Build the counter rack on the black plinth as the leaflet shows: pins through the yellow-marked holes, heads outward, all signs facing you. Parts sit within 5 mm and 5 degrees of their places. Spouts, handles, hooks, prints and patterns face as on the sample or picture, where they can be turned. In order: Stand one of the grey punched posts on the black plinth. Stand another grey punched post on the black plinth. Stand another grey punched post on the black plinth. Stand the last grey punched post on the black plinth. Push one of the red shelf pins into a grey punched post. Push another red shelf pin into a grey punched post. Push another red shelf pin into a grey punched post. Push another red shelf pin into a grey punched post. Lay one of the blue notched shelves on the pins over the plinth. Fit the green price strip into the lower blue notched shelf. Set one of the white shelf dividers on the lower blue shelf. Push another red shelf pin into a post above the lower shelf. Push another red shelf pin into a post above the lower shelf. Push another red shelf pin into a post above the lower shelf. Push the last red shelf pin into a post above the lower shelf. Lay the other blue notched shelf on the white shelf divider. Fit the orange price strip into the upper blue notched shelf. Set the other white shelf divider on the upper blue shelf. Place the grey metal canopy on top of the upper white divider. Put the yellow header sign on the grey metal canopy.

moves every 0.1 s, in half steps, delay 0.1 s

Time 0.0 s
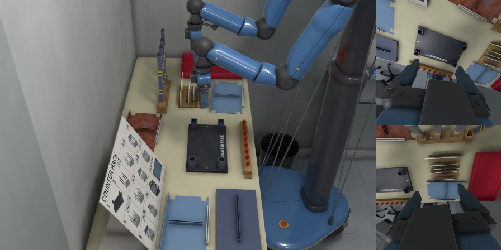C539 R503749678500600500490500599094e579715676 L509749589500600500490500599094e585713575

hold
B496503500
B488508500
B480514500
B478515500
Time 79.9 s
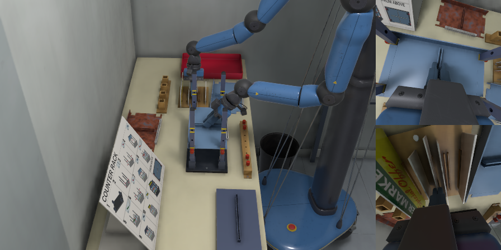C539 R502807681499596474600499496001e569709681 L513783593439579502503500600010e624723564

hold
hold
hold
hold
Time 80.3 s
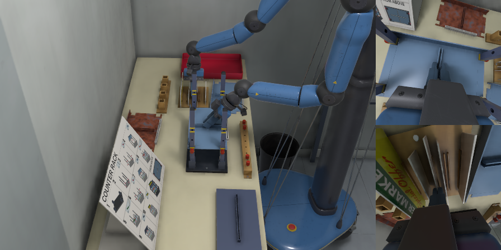C539 R502807681499596474600499496001e569709681 L513783593439579502503500600010e624723564

hold
L500500500500500500511
hold
hold
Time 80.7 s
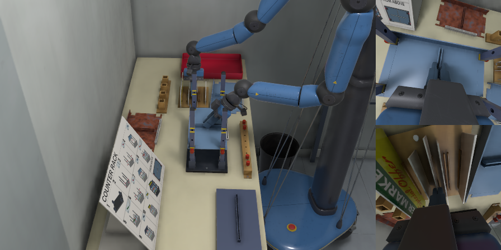C539 R502807681499596474600499496001e569709681 L513784593439579502503500600010e623723564

hold
hold
R500490500 L501490499
R500478500 L500478500500500500504
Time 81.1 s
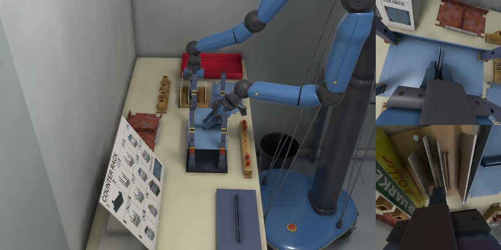C539 R502807681499596474600499496001e569709681 L513783593439579502503500600021e623723564

R507468495500494500500 L507472498
R518460486500486500500 L517472493500498500500
R527456479497476500500 L537474479500496500500
R537458471496468502500 L561478468501492501500
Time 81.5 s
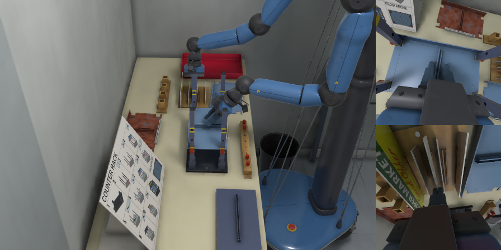C539 R503801679501596474600500501001e575713679 L515778592439579502503500600025e626723563

R542462468497466500500 L577486459500488503500
R545466468496464499500 L588496453500486503500
R545470471496464499500 L588514450500486503500
R547474472496464499500 L581534449500484503500
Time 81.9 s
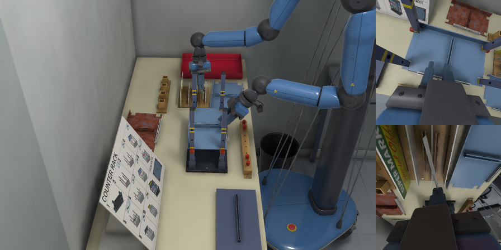C539 R512792673507596472596500526001e584717676 L531775583438578497495499600025e643721557

R548478473499464499500 L572552449499484501500
R548478473499464499500 L565564454499486501500
R548480473497464500500 L553562462499488501500
R550482475497464500500 L542554468499490501500
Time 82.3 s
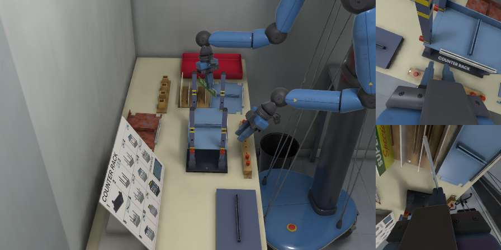C539 R524786666516595474584501555001e595720672 L549787571437577489482499598025e658716552

R550482475497462500500 L527540479499494501500
R550484475499464501500 L514524491
R551486473499464501500 L505512497500498500500
R551486473499464501500
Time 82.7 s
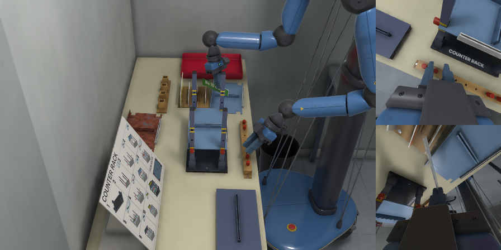C539 R535782660522595478565503576001e604722671 L554795567437576486478500598025e660716552

R548486473499464501500
R548488473499464501500
R548490473499464501500
R549490472499464504500
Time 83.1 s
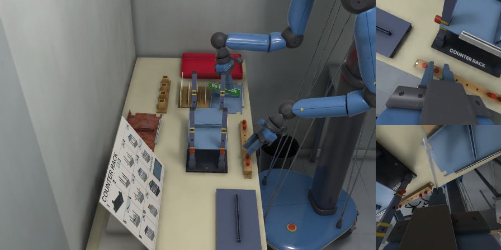C539 R545780654525595484544504590001e610723670 L554795567437576486478500597025e660716552

R548490470499464504500
R547492472497464503500
R545494473497466503500
R544494472497466503500
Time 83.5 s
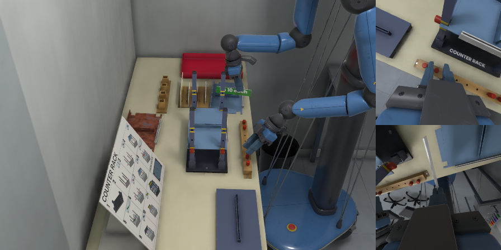C539 R557777647525596491513506599001e620723672 L554795567437576486478500597025e660716552

R538494470499464501500
R535496470499464501500
R529496470499464504500
R525498469499464504500
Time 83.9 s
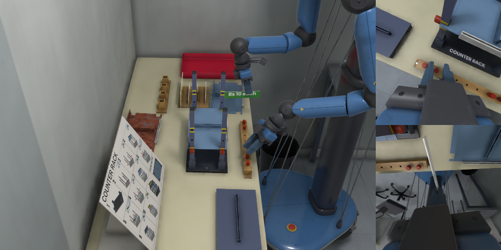C539 R564777641525597496489507599001e623722674 L554795567437576486478500597025e660716552

R519498466499464501500
R514500467499464501500
R504500466499464501500
R497500465500464503500
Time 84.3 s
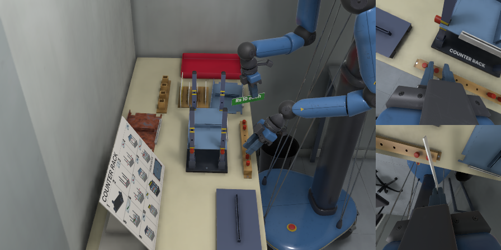C539 R569776634523597503461506592001e623722675 L554795567437576486478500597025e660716552

R491502465501464501500
R482502466501464501500
R477502463500464503500
R471502461500466503500
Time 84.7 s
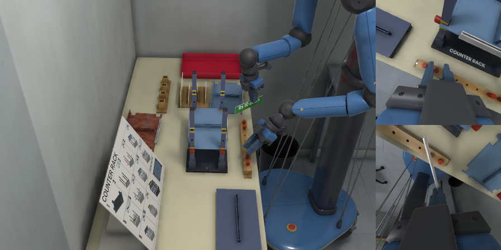C539 R566777625519598511434505575001e615723670 L554795567437576486478500597025e660716552

R465500461501466501500
R461498463501464501500
R458498463501464501500
R455496460500464503500
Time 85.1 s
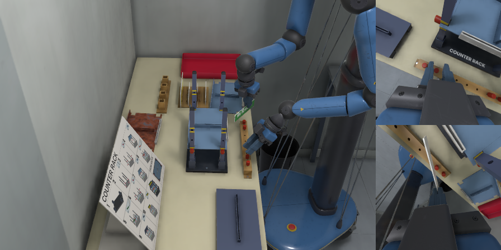C539 R559777617515598516418503557001e608722663 L554795567437576486478500597025e660716552

R454494459500464503500
R451492459500464503500
R449488458500464503500
R448488459502464504500
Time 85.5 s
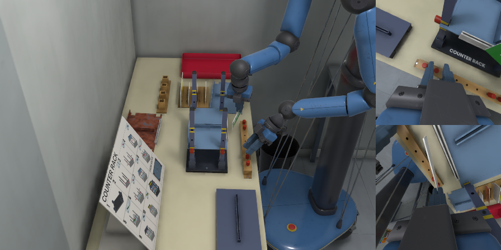C539 R547776607507598520404501528001e598719652 L554795567437576486478500597025e660716552

R453490463500470503500
R462492471500476503500
R473496482500482503500
R485500490500490500500
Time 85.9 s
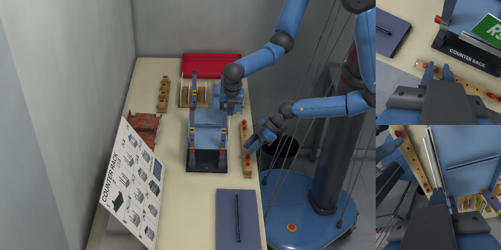C539 R538774600501598522400499508001e592716646 L554795567437576486478500597025e660716552

hold
R499500499
R500500500499500501500
hold
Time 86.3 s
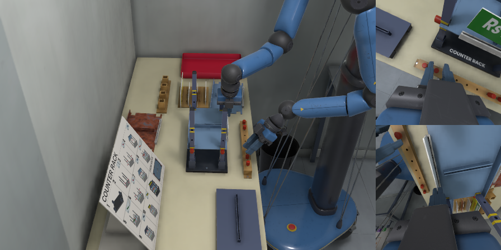C539 R536774599500598522400500504001e591715644 L554795567437576486478500597025e660716552

hold
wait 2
R500504500499500499500
R497510500
R497514500
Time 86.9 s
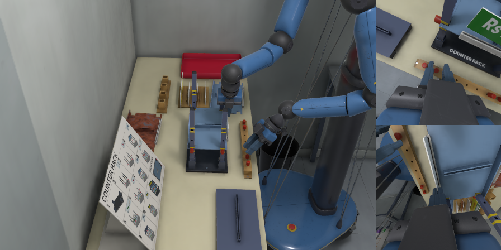C539 R536774599500598521400499504001e591716645 L554795567437576486478500597025e660716552

R499516501
R502512507
R501506511501500499500
R499506507506498500500
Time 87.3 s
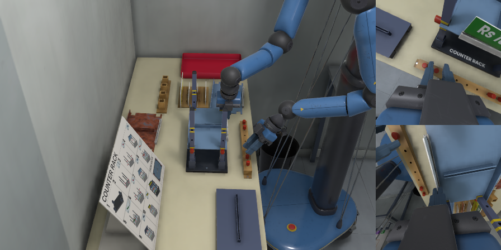C539 R536778599500598521400500504001e591716645 L554795567437576486478500597025e660716552

R500508500511498499500
R501508496508500500500
R501506496
R500504497
